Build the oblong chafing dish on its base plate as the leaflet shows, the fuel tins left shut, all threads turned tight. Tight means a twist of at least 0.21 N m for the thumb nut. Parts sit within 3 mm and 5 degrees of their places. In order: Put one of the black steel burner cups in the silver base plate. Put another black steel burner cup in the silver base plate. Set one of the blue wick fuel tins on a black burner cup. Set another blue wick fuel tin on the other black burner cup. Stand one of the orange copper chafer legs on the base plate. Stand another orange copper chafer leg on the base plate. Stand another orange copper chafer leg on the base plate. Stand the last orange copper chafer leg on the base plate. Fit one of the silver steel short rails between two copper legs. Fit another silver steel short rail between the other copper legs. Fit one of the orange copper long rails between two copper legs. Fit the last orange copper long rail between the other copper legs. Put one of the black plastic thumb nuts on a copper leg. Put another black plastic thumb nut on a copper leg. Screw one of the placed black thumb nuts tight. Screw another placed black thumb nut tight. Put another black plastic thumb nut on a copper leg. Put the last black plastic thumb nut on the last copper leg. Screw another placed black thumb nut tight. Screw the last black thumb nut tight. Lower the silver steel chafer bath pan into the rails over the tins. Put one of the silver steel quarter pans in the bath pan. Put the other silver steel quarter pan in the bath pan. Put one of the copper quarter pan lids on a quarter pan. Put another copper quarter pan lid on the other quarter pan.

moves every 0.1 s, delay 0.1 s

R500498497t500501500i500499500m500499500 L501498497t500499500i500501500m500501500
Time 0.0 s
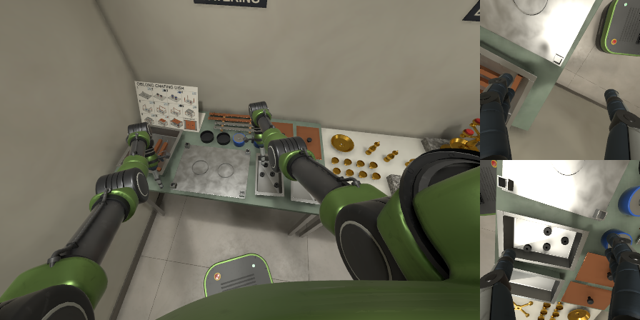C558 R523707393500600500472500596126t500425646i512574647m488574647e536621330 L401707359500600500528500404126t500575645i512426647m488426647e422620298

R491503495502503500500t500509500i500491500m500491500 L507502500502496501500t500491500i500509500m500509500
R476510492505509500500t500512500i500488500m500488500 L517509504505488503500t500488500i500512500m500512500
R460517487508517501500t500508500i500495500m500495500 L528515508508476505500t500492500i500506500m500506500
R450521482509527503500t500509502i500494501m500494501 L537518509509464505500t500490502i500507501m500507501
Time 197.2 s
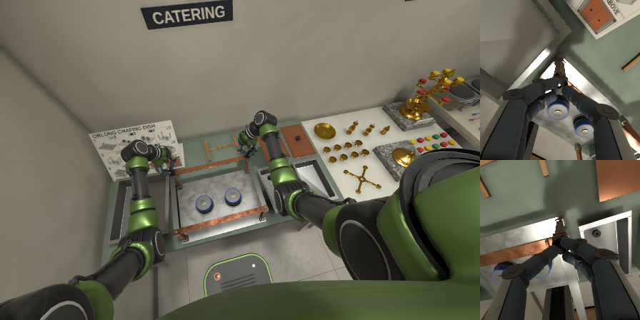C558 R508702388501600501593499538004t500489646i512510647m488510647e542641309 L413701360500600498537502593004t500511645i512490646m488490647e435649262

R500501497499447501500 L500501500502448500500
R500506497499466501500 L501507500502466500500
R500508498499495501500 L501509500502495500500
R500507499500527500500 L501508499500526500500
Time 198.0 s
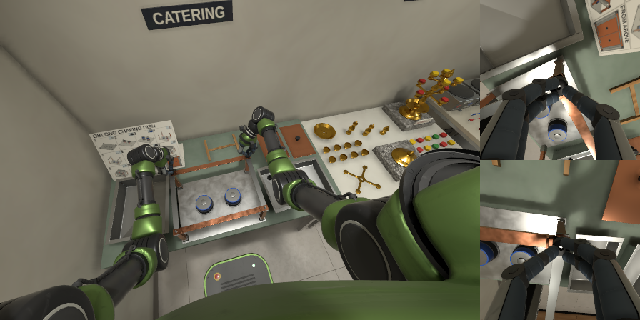C558 R508702389501600501595499532003t500490645i512510647m488510646e542642309 L413703361499600499542501591004t500512646i512490646m488493646e433649265

R500507499500572501500 L501505499500570498500t500498500m500496502
R500507499500572501500 L501505498500570498500i500500502m500496502
R500507499501571501500 L501505498500570498500m500495502
R500507500501571501500t500497501 L501505498500571498500
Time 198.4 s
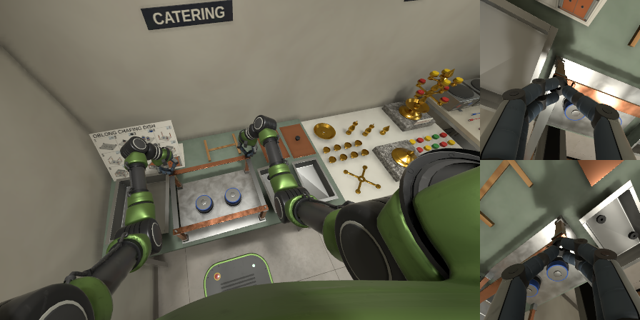C558 R508702390501600499590499456003t500490645i512510646m488510646e543649297 L413703361498600500593502537003t500512646i512490646m488492646e428642276

R500504500501559501500 L502502498499559498500t500498499i500499501m500495502
R499499500501539501500 L502497498499538498500m500495502
R499496499501508501500t500497502 L502494499499508498500
R499496499501476500500 L501494500500476498500t500498499i500499501
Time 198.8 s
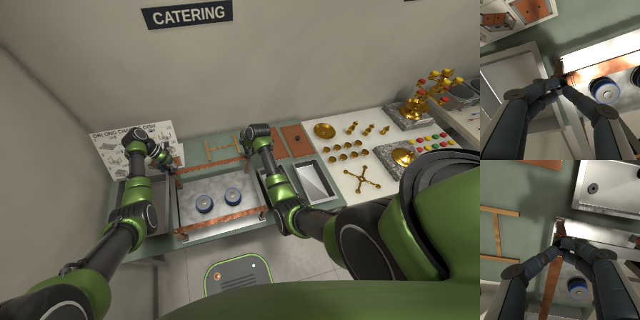C558 R508702389500600499551499414004t500489645i512510646m488510646e542650291 L413702360499600500598501480005t500511645i512490647m488489647e426637283

R499496498501452500500t500497502 L501495500500453499500
R499497497501438501500 L501496498500439499500t500501500i500500499m500502499
R499497497501432502500t500501499 L501497498500434499500i500501499m500503499
R499498498501430502500 L501498499501432499500
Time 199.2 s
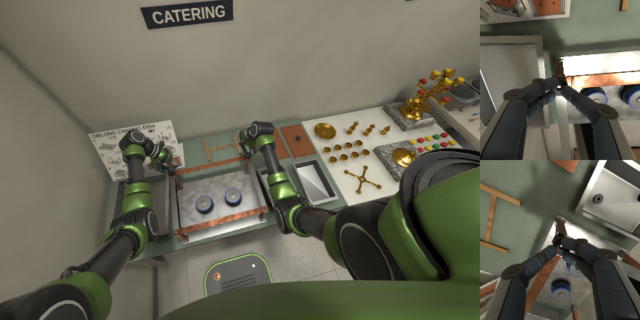C558 R508702388501600499590498457006t500487647i512510646m488510647e544648296 L413701360499600499593501538005t500511645i512490647m488488647e429644273

R499498499500430502500t500502499 L501499500501432499500
R499499500500430501500 L501500501501432500500
R500499499500430501500 L500499501501432500500
R500498498500430501500 L500499500501432500500
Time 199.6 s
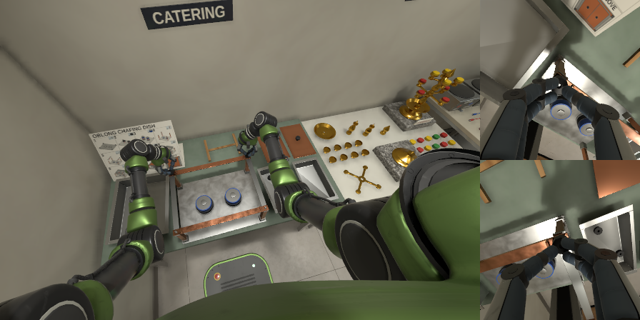C558 R508702388501600500597499524004t500489646i512510646m488510647e542642308 L413701360500600498549502587004t500511645i512490647m488489647e434649263

R500500497499442501500 L500501500502443500500
R500505497499463501500 L501507500502463500500
R500508498499494501500 L501509500502494500500
R500507499500526500500 L502508499501526500500
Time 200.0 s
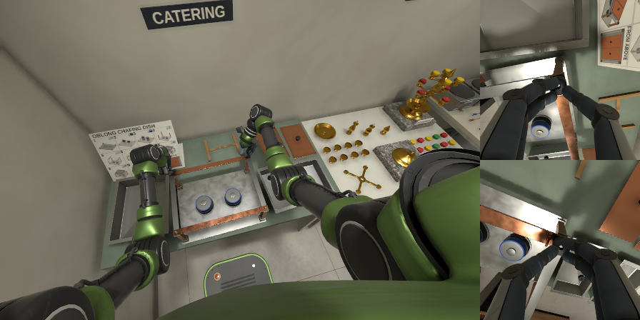C558 R508702388500600500568500573004t500489645i512510646m488510647e539636316 L413702361500600500494500600004t500511645i512490646m488490646e437651260

R500507500500550500500 L502506498500549500500
R500507500499564500500 L502505499500562500500
R500506500499569500500 L501505500500567500500t500499500i500499501
R500506500499571500500t500499501m500499500 L501505500500570499500m500497501
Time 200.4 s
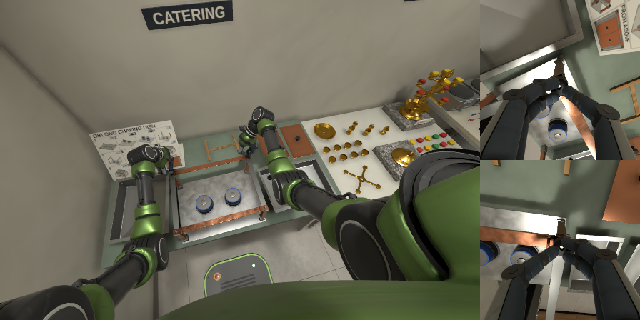C558 R508703389501600500595499532004t500490645i512510646m488510646e542642309 L413703361499600499542501591003t500512645i512491646m488492645e433649265

R500506500500571501500 L501505499500570498500m500496502
R501506500501572501500t500498501 L502504499500570498500t500498500i500498502
R501506500501572501500 L502504498500570498500m500496502
R501506499501571500500 L501504498500570498500m500495502
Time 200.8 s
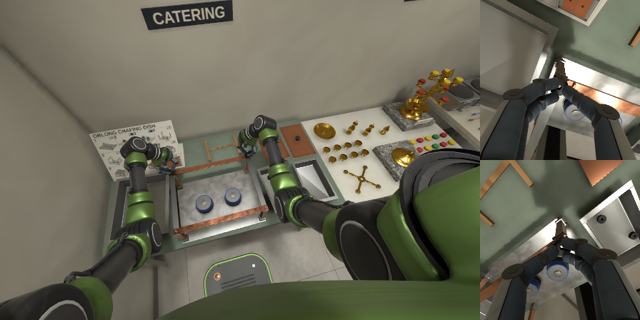C558 R508703390501600499585499447003t500490645i512510646m488510646e543649297 L413703361498600500596502527003t500512646i512491646m488492646e428642276

R500506500501559501500 L502504498499559498500i500498502
R500506500502538501500i500500501 L502504498499539498500m500495503
Rt500498502 Lt500498500m500495503
R500506499501508500500
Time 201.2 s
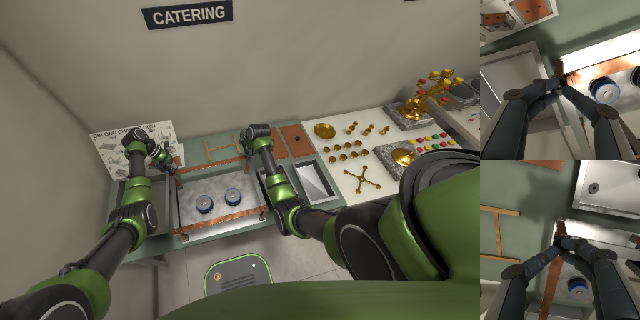C558 R508703390500600500549500413003t500489645i512510646m488509646e542650292 L413703361499600500597501477003t500511646i512491646m488491646e426636284

Rt500498502m500501501 Li500497502m500494503
Rt500497501 Lt500498499m500494502
hold
R500505499 L501504499
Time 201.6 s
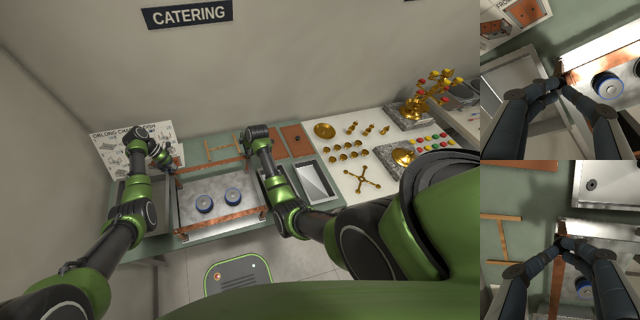C558 R508702390500600501547501412003t500489645i512510647m488509647e542651292 L413703361499600500597501475003t500511646i512490647m488491647e426636285

R500501499 L501500499m500494502
R500498499499497501500 L501495499500497499500t500499499
R500497499499479500500i500501500 L501495500500479499500
R500497498500458500500t500497501m500502500 L501495500500459499500
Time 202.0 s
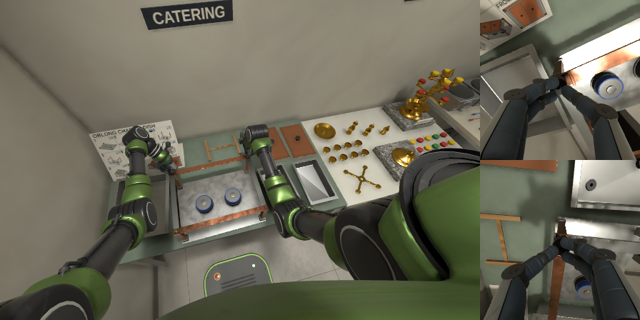C558 R508702389501600499552499415004t500488646i512510647m488510647e543650291 L413702360499600500598501481005t500510645i512489648m488486648e426637282

R500497498500442501500t500499500 L501496499500443499500t500501500i500501499m500502499
R500497497501434501500t500501500m500501500 L501497498501436499500m500504499
R500497498501431502500t500502499 L501498498501433499500
R499498499501430502500m500499500 L501499500501432499500i500501499m500503499
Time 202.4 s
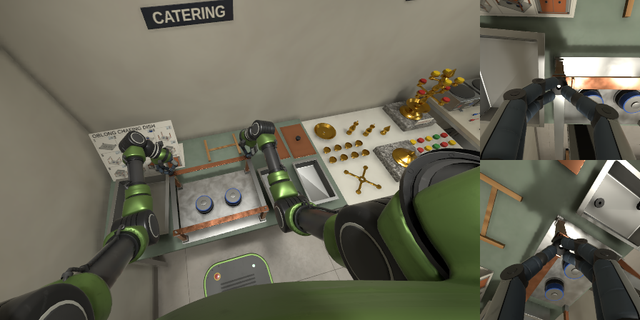C558 R509702388502600499590498457006t500487646i512510647m488511647e544648297 L413701360499600499593501538005t500510645i512489647m488488648e430645271

R499499500500430502500 L501499501501431499500
R499499499500430501500 L500499501501431500500
R500499499500431501500 L500499500501432500500
R500499497499434501500 L500500500502436500500
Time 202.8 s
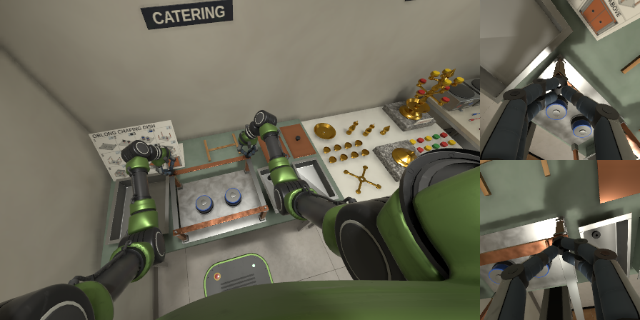C558 R508702388501600501590499543004t500489645i512510647m488510647e542641310 L413701360500600498531502595004t500511645i512490646m488490647e435650262

R500502497499452501500 L500504500502453500500
R499506497499476501500 L501509500502477500500
R499507498499511500500 L502509499501510500500
R500507499500539500500 L502506498500538500500
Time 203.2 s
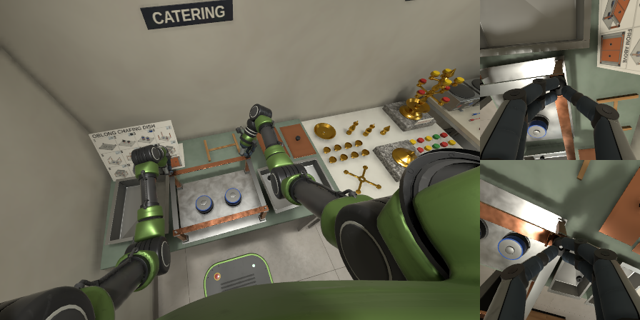C558 R508702388500600500568500574004t500489645i512510647m488510646e539636316 L413703361500600500494500600003t500511645i512491646m488490646e437651260

R500507500500558500500 L502506498500557500500
R500506500500567500500t500500501m500501500 L501505500500566500500i500499501
R500506500499570501500 L501505500500569499500t500499500
R500506500500572501500 L501505500500570499500i500498502m500497502
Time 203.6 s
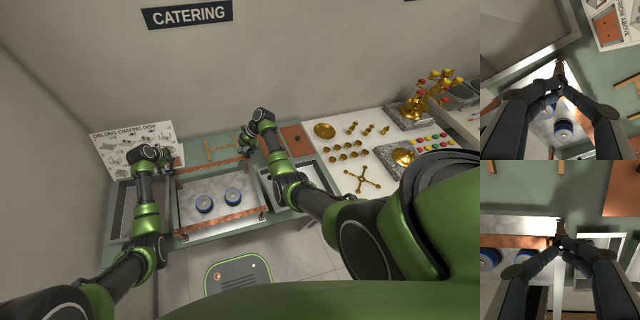C558 R508703389501600500599499513003t500490645i512510646m488510646e542643307 L413703361499600499558501581003t500512645i512491646m488492645e433648267

R500506500500572501500t500499501 L502505499500570498500m500496502
R501506500500572501500 L502505498500570498500t500498500
R501506500501571501500t500498501 L501505498500570498500i500497502m500495502
R501505500501568501500 L501504498500567498500
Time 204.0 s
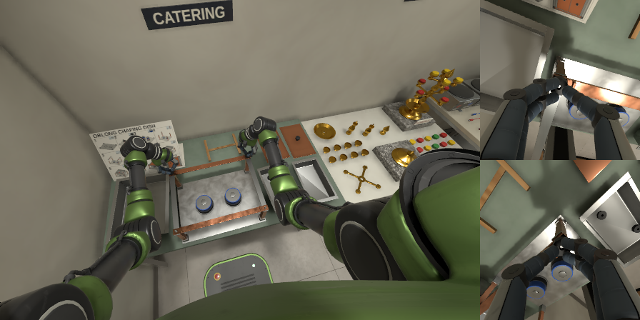C558 R508703390501600499585499447003t500490645i512510646m488510646e543649296 L413703361498600500596502527003t500512646i512491646m488492646e427641278

R500501500501549501500t500497502 L501499498499549498500i500497502m500495503
R499497500501525501500 L502494498499525498500m500495503
R499496499501491500500 L502494499499491498500i500497502m500495503
R499496498501462500500 L501494500500463499500m500495502
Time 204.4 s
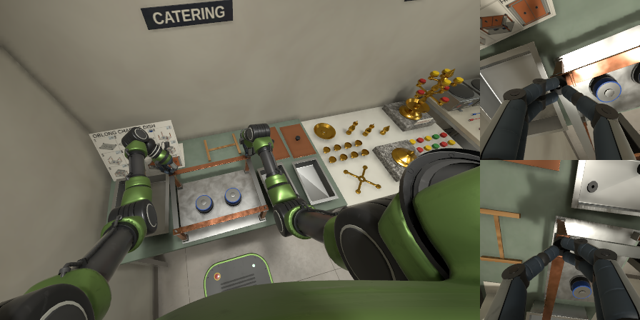C558 R508702389500600499553499415003t500490646i512510647m488510646e543650291 L413702360499600500598501483005t500510646i512489648m488488648e426637282

R500497497501443500500t500497501 L501496499500445499500t500501500i500500499m500500499
R500497497501435501500t500499500 L501497498501436499500i500501499m500502498
R499497498501432502500t500501499 L501498499501433499500i500502499m500503498
R499498499500430502500 L501498500501432499500
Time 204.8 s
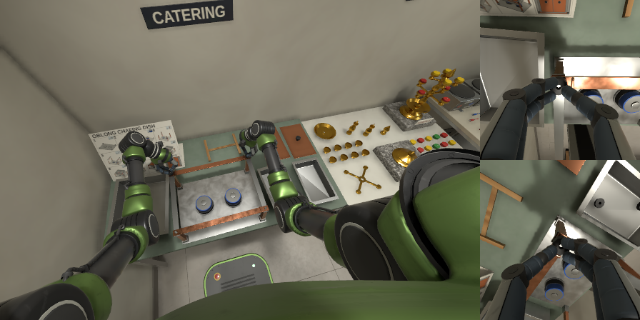C558 R509702388502600499590498457006t500487646i512510647m488510646e544648297 L413701360499600500593501538005t500511646i512489647m488489647e430645271

R499499500500430502500 L501499501501432500500
R499499499500430501500 L500499501501432500500
R500499499500430501500 L500499500501432500500
R500499497499434501500 L500500500502435500500
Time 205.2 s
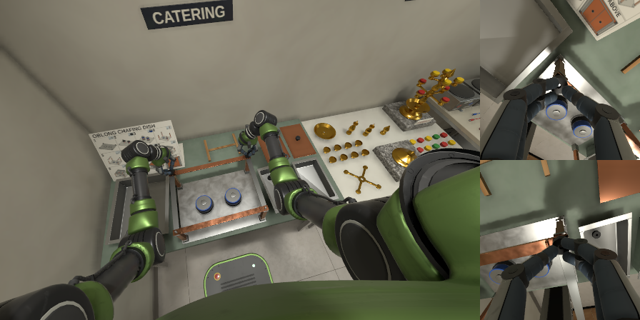C558 R508702388501600501594499533004t500489646i512510647m488510646e542641310 L413701360499600498541502591004t500511646i512490647m488489647e435650262

R500502497499452501500 L500504500502453500500
R499506497499476501500 L501509500502477500500
R500507499500510500500 L501509499501510500500
R500506499500539500500 L502506498500538500500
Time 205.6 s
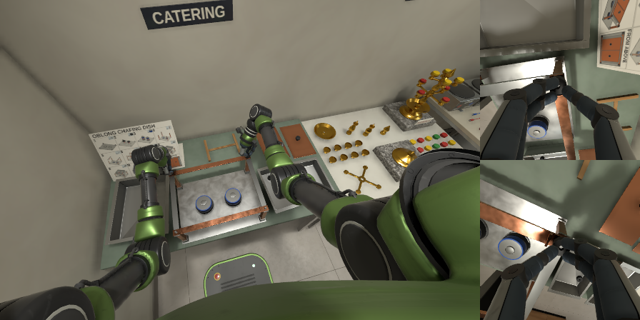C558 R508703388500600500568500574004t500489645i512510647m488510646e539636316 L413703361500600500495500600004t500511646i512491646m488490646e437651260

R500506500500559500500 L502505498500557500500
R500506500500567500500 L502505500500566499500t500499500i500498501m500499501
R500506501499570500500m500499500 L502505500500569499500
R500506500500571501500 L502505499500570499500m500498502
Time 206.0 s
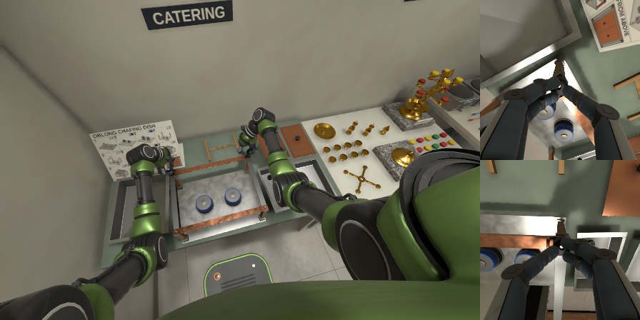C558 R508703389501600500599499513003t500490645i512510646m488510646e542643307 L413703361499600499558501581003t500512646i512491646m488491646e433648266

R501506500500572501500t500498501 L501505499500570498500
R501506500501572501500 L501505498500570498500i500497502m500497502
R501506500501572501500m500500501 L501505498500570498500t500498499
R501506500501568501500t500498502 L501504498500567498500
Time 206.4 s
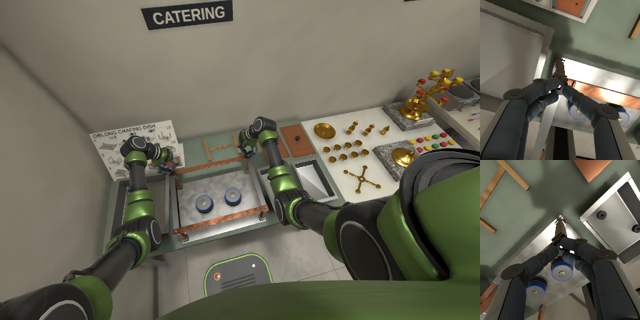C558 R508703390501600499585499447003t500490645i512510646m488510646e543649296 L413703361498600500596502527003t500512646i512491646m488492646e427641278

R500505500501549501500 L502504498499549498500m500496502
R499505500501528501500 L502504498499528498500i500496502
hold
Lt500497500m500495503
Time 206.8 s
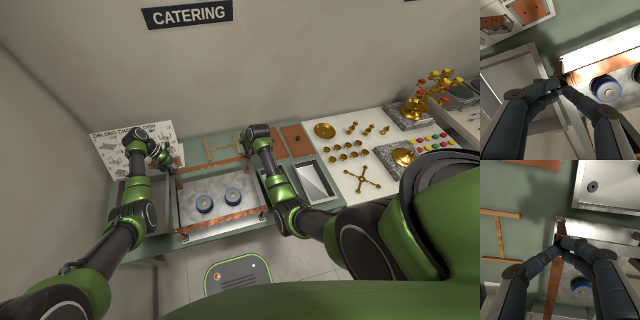C558 R508703390500600500548500412003t500490645i512510647m488510647e542650292 L413703361499600500597501477003t500512645i512491646m488491646e426636284

Rt500497501 Li500496502
R500506499 Li500496502
R500503499 L501502499t500498499
R500499499 L501497499
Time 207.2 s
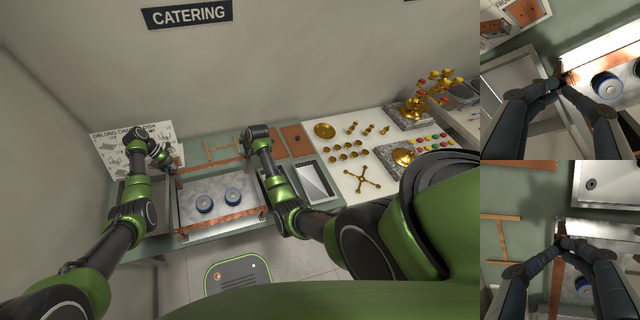C558 R508703390500600500547500412003t500489645i512510646m488509647e542650292 L413703361499600500597501476003t500511646i512490647m488491647e426636284

R499497498500489500500m500501500 L501495500500489499500m500495502
R499497498500467500500t500497501 L501495501500468499500
R499497497500446500500 L501496500501447499500t500501500i500500499
R500497497501432501500t500501500 L501496499501432500500i500502499m500501499
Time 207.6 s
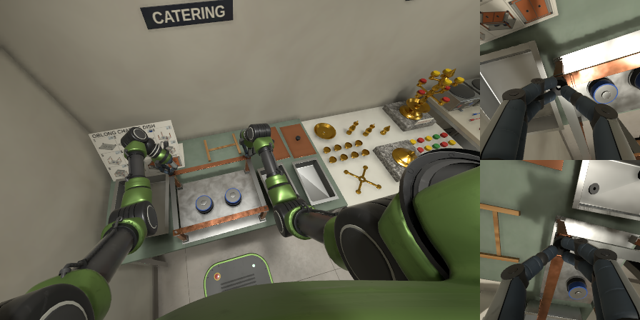C558 R509702388501600499569498428006t500487646i512510647m488510647e543650292 L414702360499600500600501503005t500510645i512487648m488486648e427640278

R499497498501425501500 L501497498501425499500m500503499
R499498499501422502500t500502499 L501498499501422499500m500503498
R499498500500421502500 L501499500501422499500
R499499499500422502500 L500499501501422499500
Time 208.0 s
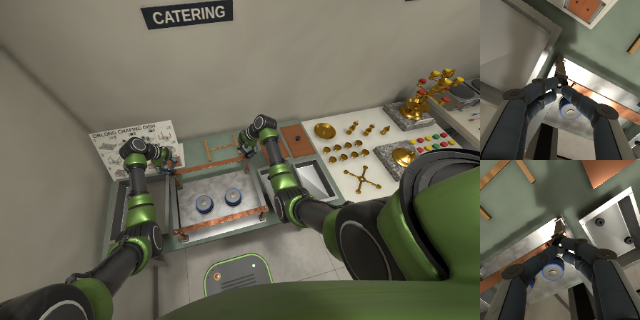C558 R508702388502600500600498505004t500489646i512510647m488510647e543645304 L413701360499600499563502577004t500511645i512489647m488489647e432648266

R499500499499430502500 L500501502502430500500i500501500
R500504498499452502500 L501505501502452500500
R500506497499481501500 L501509500502482500500
R500506498500518500500 L501508499501518500500
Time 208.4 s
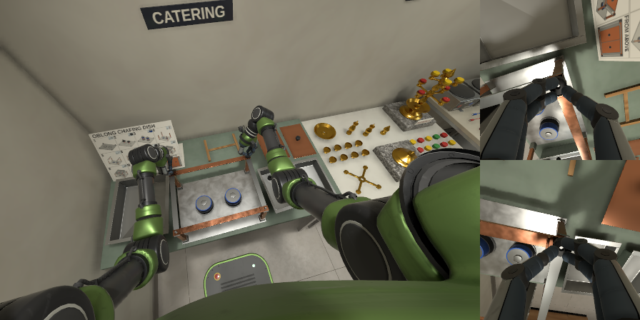C558 R508703388500600500580500560003t500490645i512510646m488510646e541638314 L413703361500600500508500600004t500511645i512490647m488490646e437650260

R500506498500547499500 L502507497500548500500
R500506499500567500500t500499501 L502506498500567500500
R500506500500576500500 L502506499500576499500i500499501m500499501
R500506500500580501500t500498501 L502505499500580498500i500498501
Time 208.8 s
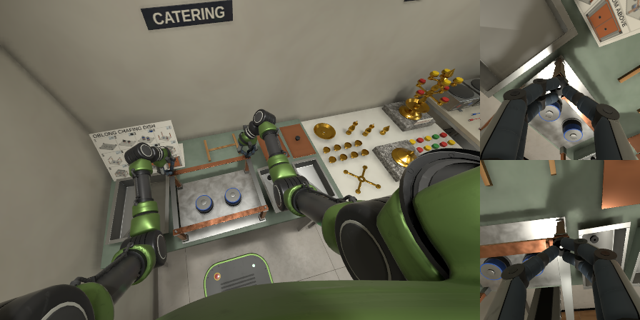C558 R508703389501600500600499494003t500490645i512510646m488510646e542644306 L413703361498600499571502570004t500512646i512491646m488491646e432648267

R500506500500581501500 L502505498500580498500
R500506500501579501500 L501505498500579498500m500498502
R500506500501574501500t500497502 L501505498499574498500
R500505500502554501500m500500501 L501505498499555497500t500498500i500497502
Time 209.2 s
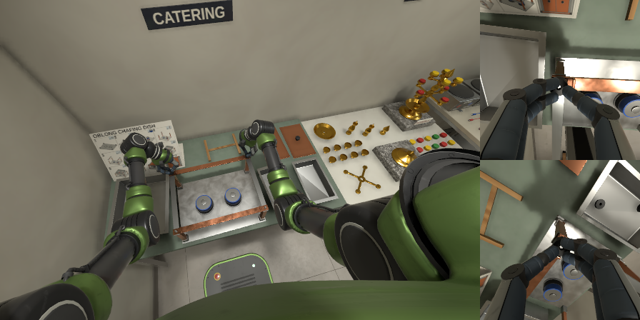C558 R508703390501600499562499421003t500490645i512509646m488510646e542650295 L413703361498600501600502494003t500512645i512491646m488492646e427640280

R499505500502531501500 L502505498499532497500m500497502
Ri500501501 Lm500496503
Rt500496502 Li500497502
Li500497502m500495502
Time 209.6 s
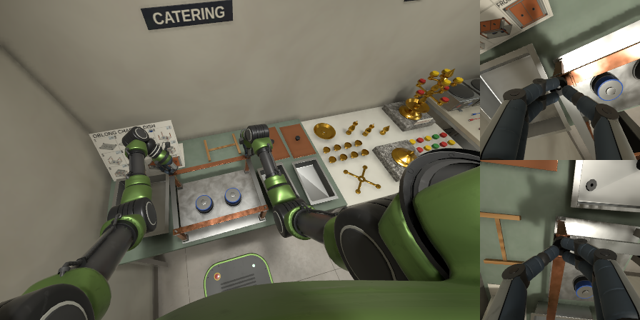C558 R508703390500600500547500412003t500490645i512509647m488510647e542650292 L413703361499600501597501476003t500512646i512491646m488492646e426636285

Lt500498499m500495502
Li500497502m500494502
R500504500t500488501i500509500m500508500 L501503499t500505499i500489502m500486502
R500499499t500479501i500518500m500516500 L501497498t500514499i500480501m500477501
R500497499500499500500t500476501i500520500m500519500 L501494499500492499500t500514500i500478501m500475501
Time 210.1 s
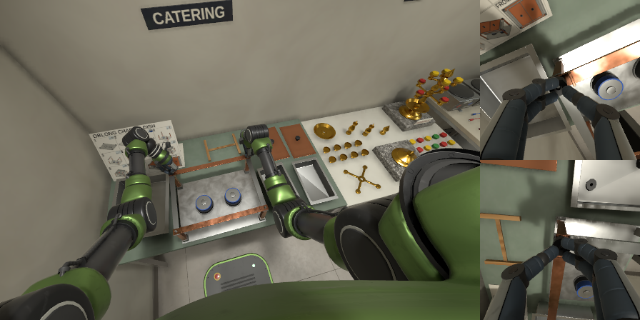C558 R508703389500600500547500412023t500477646i512517646m488517646e542650291 L413703360499600500597501476021t500519645i512481647m488480647e426636284

R500495499500493500500t500490499i500519500m500518500 L500494500500472499500i500479501m500478501
R500495498501488501500t500501499i500508500m500509500 L501495499500452500500t500503501i500496500m500497500
R500496497501484501500t500506499i500498500m500499500 L501496498500439500500i500505499m500506499
R501498497501482501500i500494501m500495501 L502497498500434499500m500509499
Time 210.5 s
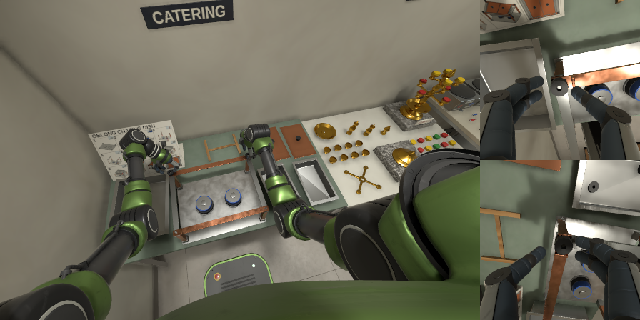C558 R508702388500600500556500417039t500473645i512529646m488529646e543651290 L413702360499600500598501518037t500525646i512471647m488470647e428642275

R501499498500482500500 L501498499501432499500
R500500500500482500500t500501500i500497500m500497500 L501499500501432499500i500503500
R499500500500482500500 L500500501501432500500m500502500
R500500500500481500500 L500499501501432500500
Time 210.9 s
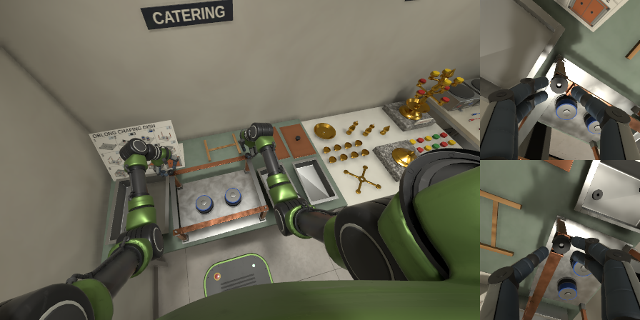C558 R508702389500600500572500431032t500475645i512524647m488524647e543650293 L413702360500600499559501581032t500525646i512476647m488476646e433648265

R500499499500481500500 L500499500501432500500
R501502498500484500500 L501501500502441500500
R501508497 L501507499502461500500
R502512498500495500500 L501511499
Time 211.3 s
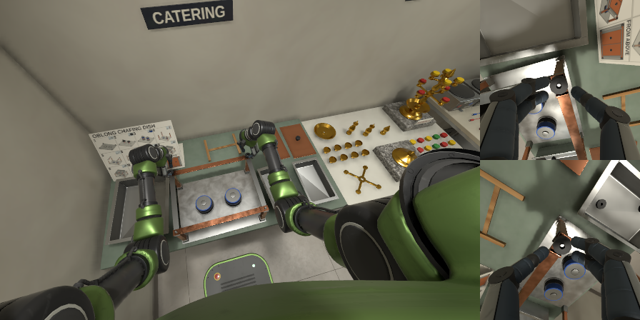C558 R508703388500600500583500445032t500475645i512524647m488524647e544649294 L413702360500600499497501600031t500525646i512477647m488476646e437651260

R501513499 L501514498
R500511499 L500511498
L500507499
hold
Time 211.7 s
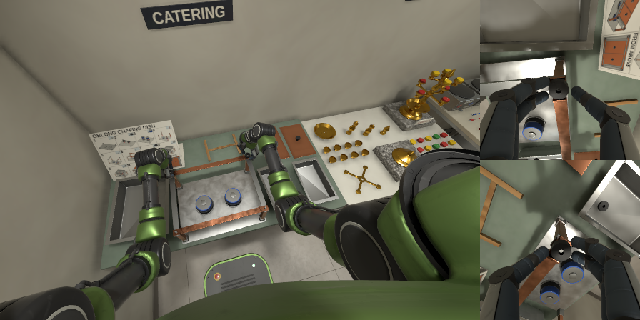C558 R508707388500600500584500446032t500475645i512524647m488524647e544649294 L413706360500600500490500600031t500525646i512477647m488476646e438651259

hold
hold
hold
Rt500507500i500493500m500493500 Lt500494499i500508500m500507500
Rt500502500i500498500m500498500 Li500510500m500510500
